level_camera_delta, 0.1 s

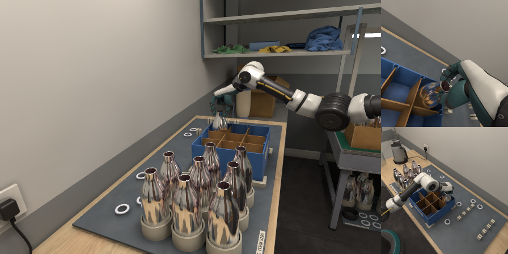R 113 307 957, -13 99 8, -83 -15 54, 33, tips 15 23 125, 24 71 125, 6 71 125, -10 40 66, -21 39 60. Base. Camera 1409, -2 36 93, 100 5 0

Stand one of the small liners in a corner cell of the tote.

R500500500500500500491t500505500i500495500m500495500r500500500l500500500 B500500500
